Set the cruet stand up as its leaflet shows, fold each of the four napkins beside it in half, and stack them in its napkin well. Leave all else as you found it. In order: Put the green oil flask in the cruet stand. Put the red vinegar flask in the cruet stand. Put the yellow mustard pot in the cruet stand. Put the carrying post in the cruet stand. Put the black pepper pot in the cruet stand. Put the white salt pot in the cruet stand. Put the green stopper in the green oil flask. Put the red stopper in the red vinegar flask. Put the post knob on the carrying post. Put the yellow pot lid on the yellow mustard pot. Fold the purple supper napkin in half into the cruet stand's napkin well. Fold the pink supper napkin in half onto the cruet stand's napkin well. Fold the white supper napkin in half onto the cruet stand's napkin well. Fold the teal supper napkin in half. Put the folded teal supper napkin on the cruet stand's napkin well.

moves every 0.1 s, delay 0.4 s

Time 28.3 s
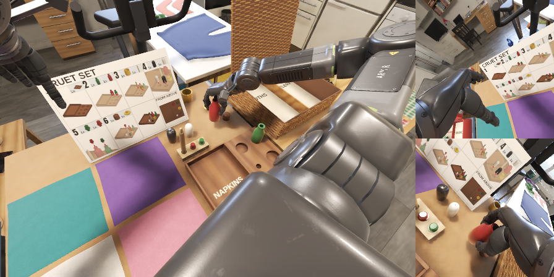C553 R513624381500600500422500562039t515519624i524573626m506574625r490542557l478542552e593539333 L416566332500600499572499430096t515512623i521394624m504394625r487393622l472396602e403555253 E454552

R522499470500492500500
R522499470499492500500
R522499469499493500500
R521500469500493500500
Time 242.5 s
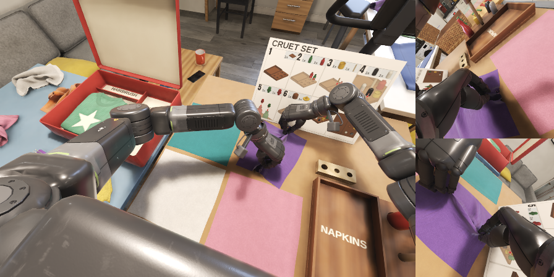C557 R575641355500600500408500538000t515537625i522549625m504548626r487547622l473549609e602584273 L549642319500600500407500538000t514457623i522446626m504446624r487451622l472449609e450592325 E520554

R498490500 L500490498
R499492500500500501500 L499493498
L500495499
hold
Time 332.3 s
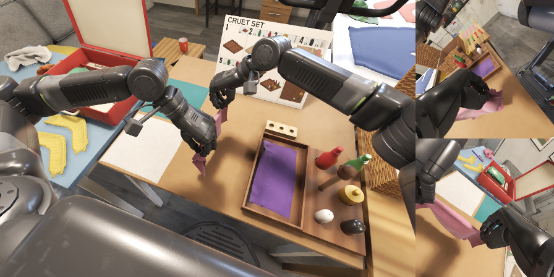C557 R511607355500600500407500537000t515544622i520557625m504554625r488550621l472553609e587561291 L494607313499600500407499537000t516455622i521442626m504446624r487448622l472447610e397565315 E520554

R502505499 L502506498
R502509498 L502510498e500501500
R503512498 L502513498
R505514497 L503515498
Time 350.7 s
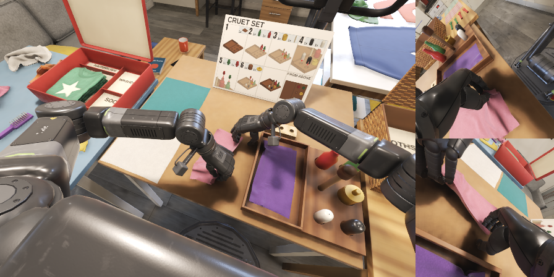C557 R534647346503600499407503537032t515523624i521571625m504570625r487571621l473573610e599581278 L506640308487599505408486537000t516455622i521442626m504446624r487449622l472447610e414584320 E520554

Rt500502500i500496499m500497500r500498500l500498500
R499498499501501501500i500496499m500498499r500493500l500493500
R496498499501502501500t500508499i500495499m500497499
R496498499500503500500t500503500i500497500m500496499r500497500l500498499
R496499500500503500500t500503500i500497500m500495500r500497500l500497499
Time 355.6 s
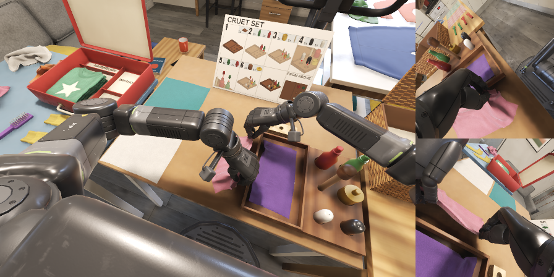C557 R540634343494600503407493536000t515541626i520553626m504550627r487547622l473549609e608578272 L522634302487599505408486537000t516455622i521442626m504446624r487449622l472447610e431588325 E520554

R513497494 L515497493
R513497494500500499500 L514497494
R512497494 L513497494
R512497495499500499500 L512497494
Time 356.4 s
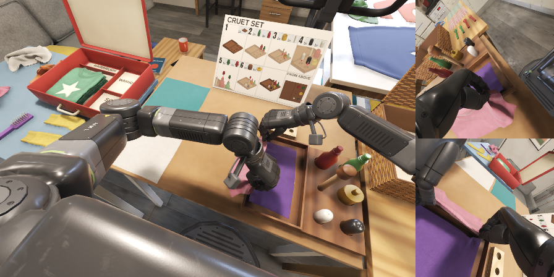C557 R552632339496600502407496537000t515541626i520553626m504550626r487547622l473549609e615576266 L535632298487599505408486537000t516455622i521442626m504446624r487449622l472447610e445590326 E520554

hold
hold
hold
hold
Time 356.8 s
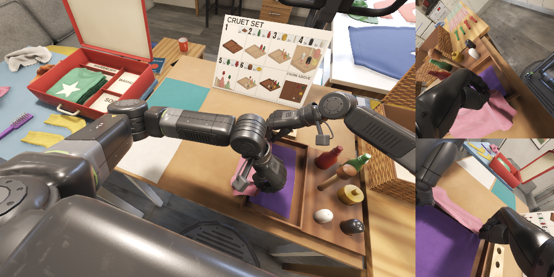C557 R555632338496600501407496537000t515541626i520553626m504550626r487547622l473549609e616575264 L538632297487599505408486537000t516455622i521442626m504446624r487449622l472447610e449590326 E520554

R498499499
R497499499
L498499500
R499499500
hold
L500499499
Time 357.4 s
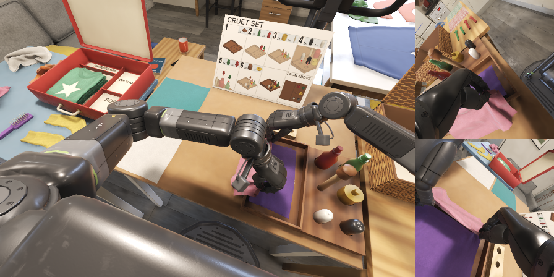C557 R554632338497600501407496537000t515541626i520553626m504550626r487547622l473549609e616575264 L538632297487599505408486537000t516455622i521442626m504446624r487449622l472447610e449590326 E520554

R501499499 L501499499
R503499498500500499500 L503500498
R506500496 L505500497
R508500495500500499500 L507500496
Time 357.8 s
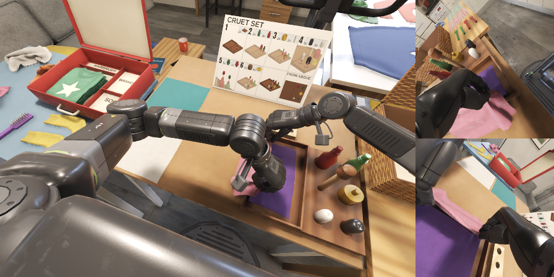C557 R554632338497600501407496537000t515541626i520553626m504550626r487547622l473549609e616575264 L538632297487599505408486537000t516455622i521442626m504446624r487449622l472447610e449590326 E520554

R510500495500500498500 L509500495
R512500495499500498500e505494496 L510501495
R513500495499500498500 L511501495
R513500494499500498500 L511501494
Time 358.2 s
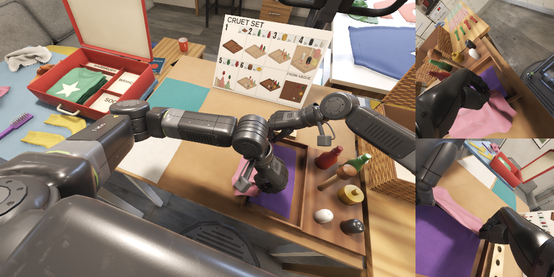C557 R556632337497600501407497537000t515541626i520553626m504550626r487547622l473549609e616575264 L539632296487599505408486537000t516455622i521442626m504446624r487449622l472447610e450590326 E520554

R512500494499500498500 L511502494
R512501494500500498500 L510502495
R512501494500500498500 L510502495
R512501494499500498500 L510502495
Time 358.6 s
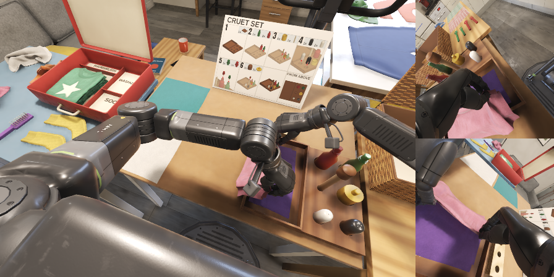C557 R561633336500600500407500537000t515541626i520553626m504550626r487547622l473549609e618574262 L544633294487599505408486537000t516455622i521442626m504446624r487449622l472447610e455591326 E520554

R512501495499500498500 L511502495500500500500
R512502495499500498500 L511503495
R512503495499500498500 L510503495
R512503494499500498500 L509504495500500501500
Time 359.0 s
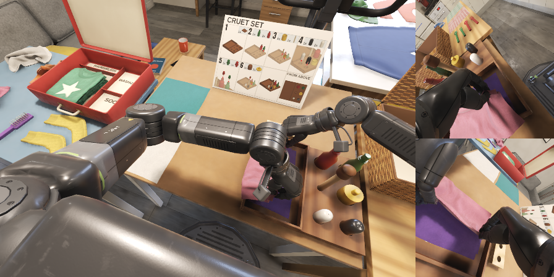C557 R567634333503600499407503537000t515541626i520553626m504550626r487547622l473549609e620573259 L549634292487599505408486537000t516455622i521442626m504446624r487449622l472447610e460592325 E520554

R511503494499500498500 L509504495
R510502495500500498500 L509503495
R509502496500500498500 L507503496
R506501497 L505502497
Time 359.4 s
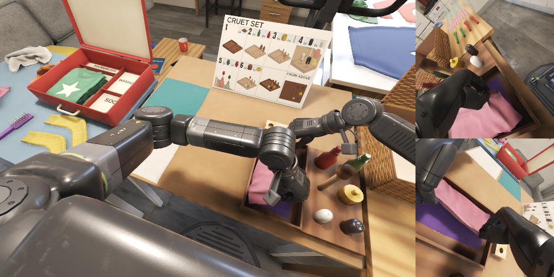C557 R573635331505600498407506537000t515541626i520553626m504550626r487547622l473549609e622573256 L553636290486599505408485537000t516455622i521442626m504446624r487449622l472447610e465593323 E520554

R503501498 L503501498501500500500
R501499499
hold
hold
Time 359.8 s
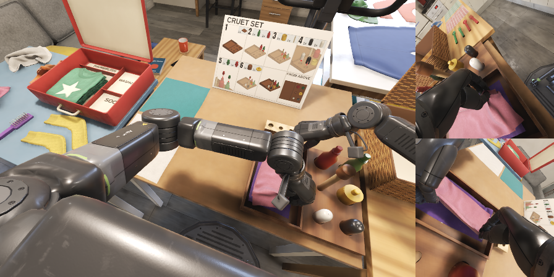C557 R577636329508600497407508536000t515541626i520553626m504550626r487547622l473549609e623573254 L557638289485599505408484537000t516455622i521442626m504446624r487449622l472447610e469594322 E520554

hold
R500500499 L500501500
R501501499 L501503499
R502502498 L502504498
R502502498 L501504499
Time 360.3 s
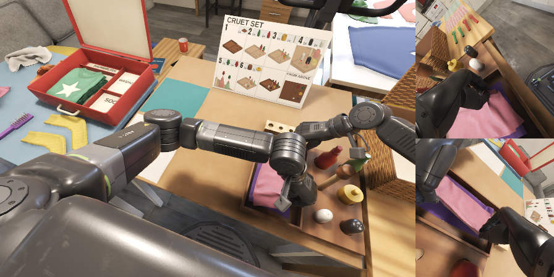C557 R578637329508600497407508536000t515541626i520553626m504550626r487547622l473549609e623573253 L558638289485599506408484537000t516455622i521442626m504446624r487449622l472447610e470594321 E520554

Rt502517493i501490496m500498497r500505501l499505501 L500502499t500495498i499507497m500499500r500496500l500496500
Rt501500498i501505500m500509499r500512501l498513501 Lt499508501i500499499m500492501r500491500l500490500
Rt500488499i501509499m500517501r500516501l499516501 Lt499517503i500493500m500488502r501490500l501490500
Rt500485499i499516500m501515500r500511499l500515500 L499499500t499518503i500491500m500489501r501491500l499489500
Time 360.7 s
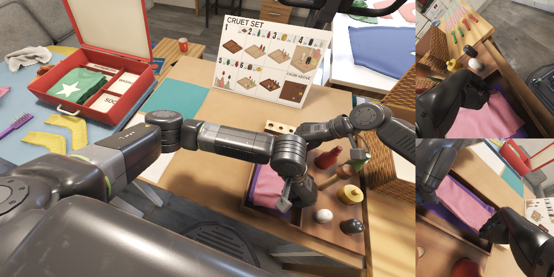C557 R579638329508600497407508536000t515541626i520553626m504550626r487547622l473549609e623573253 L559640288485599506408484537000t516455622i521442626m504446624r487449622l472447610e471594320 E520554

Ri500512499m501510499r500509499l502507499 Li500493501r500492500l500492500
Rt500494500i500506500m500503499l501504499 Lt500505500
Rr500504500 Lt500501500
R499498500i500499500m500499500l500502500 L499498500
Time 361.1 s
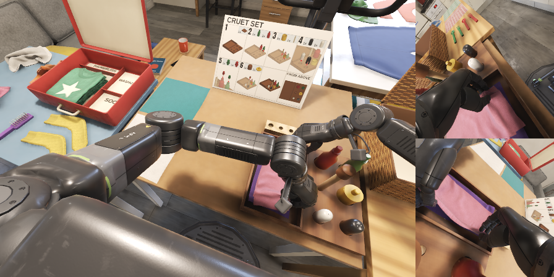C557 R579638329508600497407508536008t515537625i521558626m504562626r487560622l471562610e624573253 L559640288485599506408484537012t516465623i521438625m504437625r488440622l473438610e471594320 E520554

R498493500 L498494500
R497488500 L497488500e500493505
R496482500e502490502 L496483500e500490507
R494479501 L495479501
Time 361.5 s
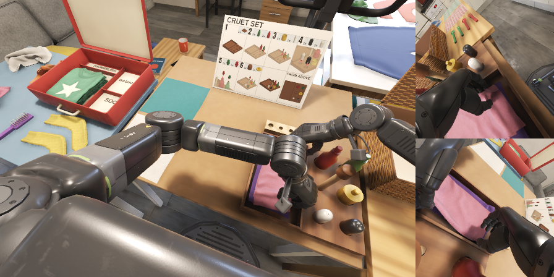C557 R579638329508600497407508536025t515527625i521567626m504567625r487567621l472568609e624573253 L559640288485599506408484537024t515473624i521434626m504433625r487433622l472431610e471594320 E520554

R489478503500500501500 L491477502499500498500
R484480505500500502500t500498500i500502500m500502500r500502500l500502500 L485477503498500496500t500502500i500498500m500498500r500497500l500498500
R479481508501500503500t500492500i500508500m500508500r500508500l500508500 L481479505497500494500t500508500i500492500m500492500r500492500l500492500
R476483509501500503500t500490500i500510500m500510500r500510500l500510500 L478480506497500493500t500510500i500490500m500490500r500490500l500490500
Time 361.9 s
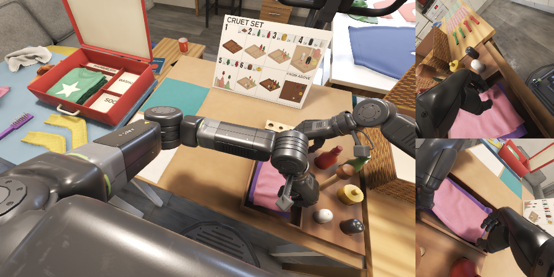C557 R578633329508600497407508537024t515527625i521567625m504566625r487567622l473569609e624571253 L558635289485599506408484537024t515473624i521434626m504433625r487433622l472431610e471592322 E520554

R475485508501500503500 L477481506497500493500
R475486508502500503500 L477483506498500494500
R475488509502500503500 L476487506498500496500
R474491509e491497515 L475491508499500498500
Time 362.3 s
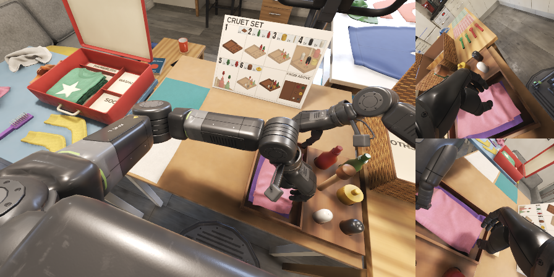C557 R572625332505600498407505537033t515523625i521571625m504571625r487572622l472574609e623569256 L553626290492600503407491537033t515477624i521429626m504429625r487428622l472426610e464590325 E520554

R473495510e489497518 L474495509
R472497510e487499518 L473498510
R471499510e485501518 L472499510
R471498510e485500518 L473499510
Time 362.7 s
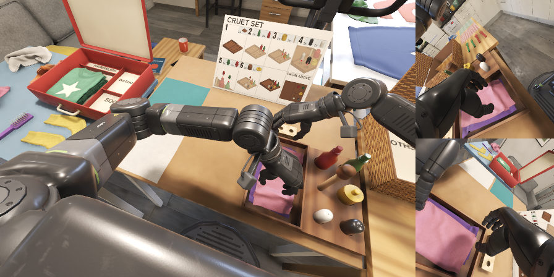C557 R560620336500600500407500537044t515517625i521577625m504577625r487577622l472579609e620568262 L542620294500600500407500537045t515483624i521423626m504423625r487423622l472421610e448589327 E520554

R472499510e484501518 L473500509
R473499510e484501517 L473500509
R474499509e484500516 L475499509
R477500508e485500513 L479499508
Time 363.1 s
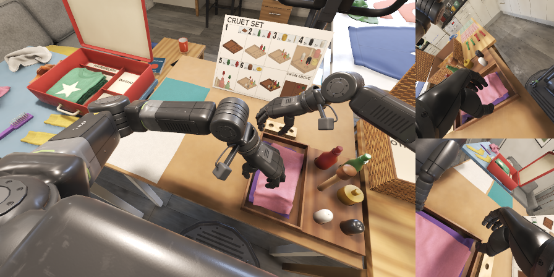C557 R550619340501600500407501537044t515517625i521577625m504577625r487577622l472579609e616568268 L533619297500600500407500537045t515483624i521423626m504423625r487423622l472421610e439588327 E520554

R482499506 L483499506
R487499504 L487499504500500500500
R493500502 L493500502
hold
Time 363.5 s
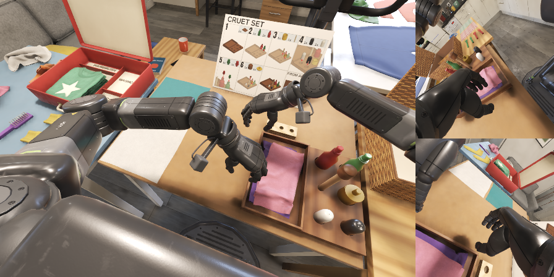C557 R539619344501600500407501537044t515517625i521577625m504577625r487577622l472579609e609568275 L522619301500600500407500537045t515483624i521423626m504423625r487423622l472421610e427585325 E520554

hold
hold
hold
hold
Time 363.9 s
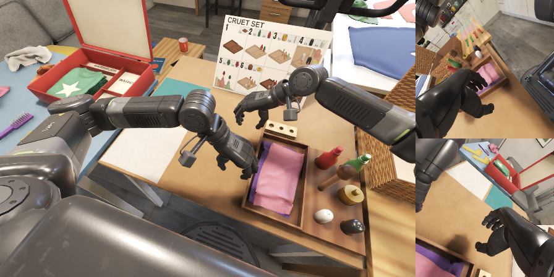C557 R534620346501600500407501537044t515517625i521577625m504577625r487577622l472579609e605568279 L518620303500600500407500537045t515483624i521423626m504423625r487423622l472421610e421584324 E520554

hold
R501499498 L501499499
hold
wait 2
B500503501
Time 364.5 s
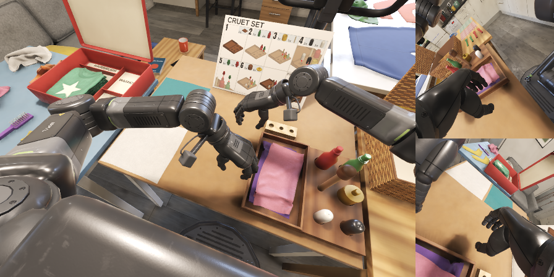C557 R535620346501600500407501537044t515517625i521577625m504577625r487577622l472579609e605568279 L518620303500600500407500537045t515483624i521423626m504423625r487423622l472421610e421584324 E520554

B501511503
L499499499 B501523507
B501536511
B502546515
B502554517
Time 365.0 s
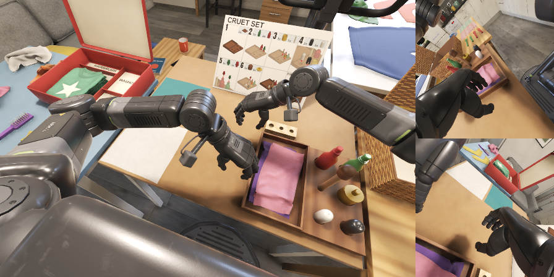C557 R535620346500600500407500537044t515517625i521577625m504577625r487577622l472579609e605568279 L518620303500600500407500537045t515483624i521423626m504423625r487423622l472421610e421584324 E520554

R499498500500500500500 B502559519
B502561519
B502560519
B502557518
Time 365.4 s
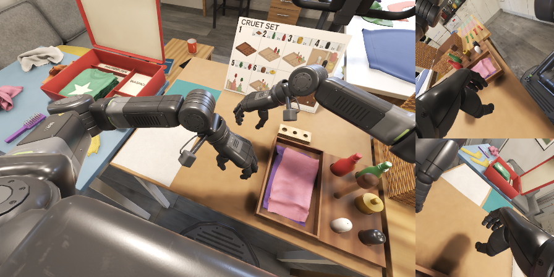C557 R534620346500600500407500537044t515517625i521577625m504577625r487577622l472579609e603568279 L517620304500600500407500537045t515483624i521423626m504423625r487423622l472421610e419584324 E520554

B502551516
B502543514
B501533510
B501521507
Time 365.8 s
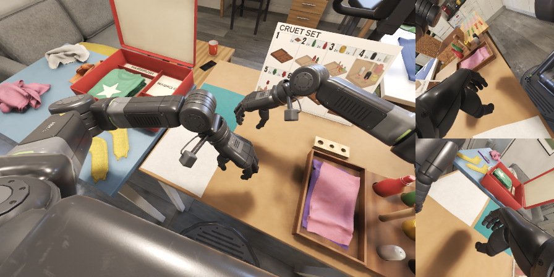C557 R535619346500600500407500537044t515517625i521577625m504577625r487577622l472579609e605568278 L518620303500600500407500537045t515483624i521423626m504423625r487423622l472421610e421584324 E520554

B500509503
hold
hold
hold
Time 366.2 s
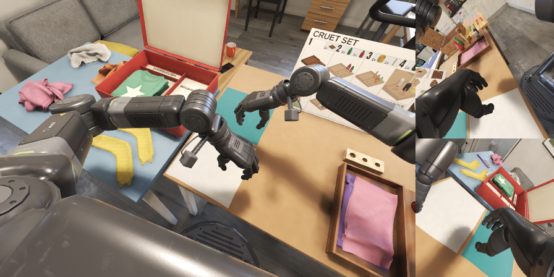C557 R536619346501600500407501537044t515517625i521577625m504577625r487577622l472579609e607568278 L519620303500600500407500537045t515483624i521423626m504423625r487423622l472421610e423584323 E520554

hold
hold
R499499499
hold
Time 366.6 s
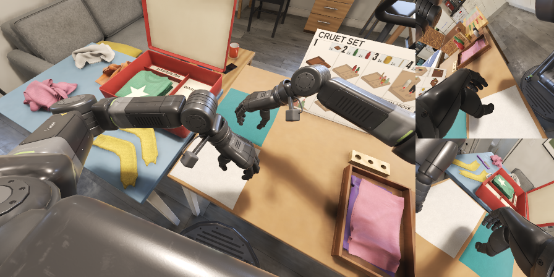C557 R535619346500600500407500537044t515517625i521577625m504577625r487577622l472579609e605568278 L518620303500600500407500537045t515483624i521423626m504423625r487423622l472421610e421584324 E520554

hold
hold
hold
R500501496500501500500 L496500503
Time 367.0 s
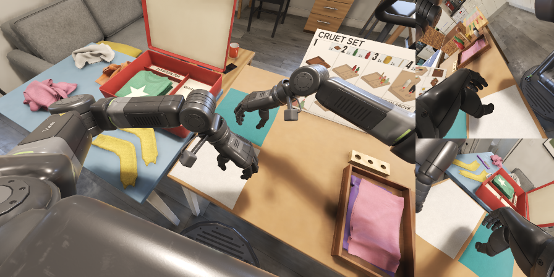C557 R535619346500600500407500537044t515517625i521577625m504577625r487577622l472579609e605568278 L518620303500600500407500537045t515483624i521423626m504423625r487423622l472421610e421584324 E520554

R501504492500502500500 L491501506500501500500
R502508488500503500500 L486503510
R501509485500504500500 L483504513500502500500
R501510483500505499500 L480505515
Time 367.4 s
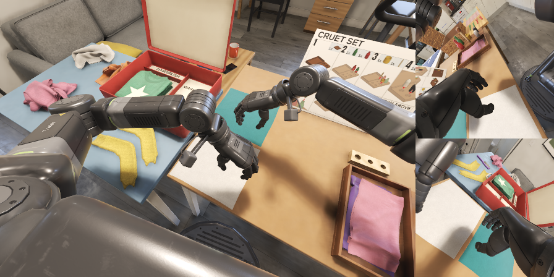C557 R535619346500600500407500537044t515517625i521577625m504577625r487577622l472579609e605568278 L518620303500600500407500537045t515483624i521423626m504423625r487423622l472421610e421584324 E520554

R500511482499505499500 L479505517501502501500
R499512482499504499500 L478505518501503501500
R496512481500503500500 L477505518
R494510481500502500500 L477505518500502500500
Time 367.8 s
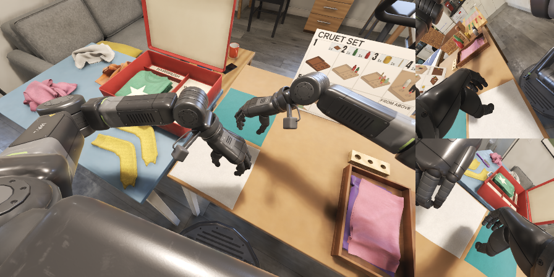C557 R535622342500600500409500541044t515517625i521577625m504577625r487577622l472579609e608570275 L513621307500600500408500538045t515483624i521423626m504423625r487423622l472421610e415582322 E520554

R492509481 L478506517500502500500
R491510481500501499500 L478506517500503501500
R491511481e502503497 L479507517500503501500
R492509481500501500500 L482509518501502501500
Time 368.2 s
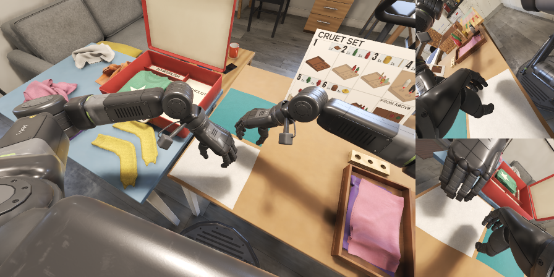C557 R535628335501600499411502546044t515517625i521577625m504577625r487577622l472579609e611572272 L503624315499600500409499541045t515483624i521423626m504423625r487423622l472421610e407580318 E520554

R492509482500501500500 L486512518501502501500
R491510481 L491516518501502501500
R491510482500501500500 L495519518500502501500
R493512484 L496521517501503501500
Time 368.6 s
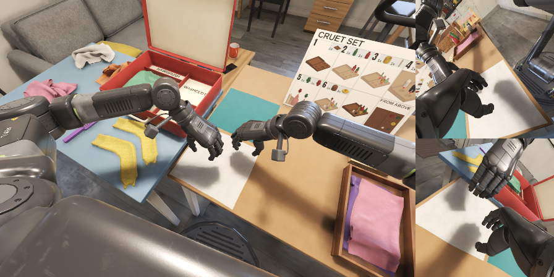C557 R531632327502600499412503548044t515517625i521577625m504577625r487577622l472579609e612574270 L494626323499600500411499545045t515483624i521423626m504423625r487423622l472421610e401577315 E520554

R495514487499501499500 L497522516
R496516491 L498522511
R497516495500500500500 L500521505500501500500
R499514497 L500518501e504504501
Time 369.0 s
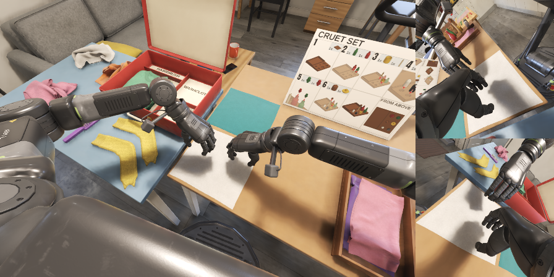C557 R527637320502600499413503549044t515517625i521577625m504577625r487577622l472579609e613576268 L490633331498600501412498547045t515483624i521423626m504423625r487423622l472421610e401578314 E520554

R500510498 L501514499
R500505498 L500506499
hold
hold
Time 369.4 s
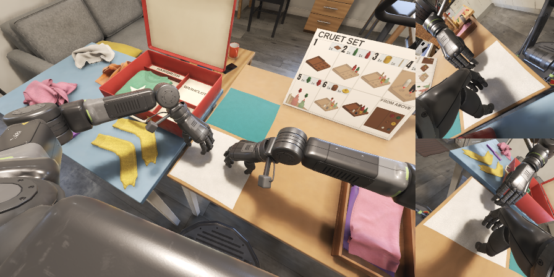C557 R525643316503600498413504550044t515517625i521577625m504577625r487577622l472579609e612581267 L489643336497600501413497549045t515483624i521423626m504423625r487423622l472421610e404582315 E520554

hold
R501499499 L501499499
R501501499 L501501499
R501502499 L501502499
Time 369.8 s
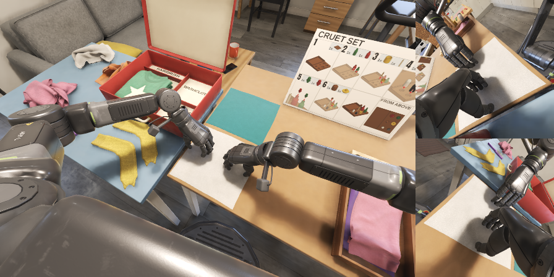C557 R525646316503600498413504549044t515517625i521577625m504577625r487577622l472579609e611582266 L488647336497600501413497550045t515483624i521423626m504423625r487423622l472421610e404583315 E520554

R501502499 L500502499
R500501499 L500501499
R500501499
R500502499 Li500499500
R500501500 L501501499
